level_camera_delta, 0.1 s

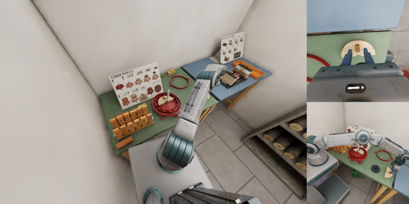R 509 693 675, 0 100 -1, 49 -1 -87, 35. Base. Camera 764, 0 80 60, 100 0 0

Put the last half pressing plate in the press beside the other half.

R500499500501500500500 B500500500
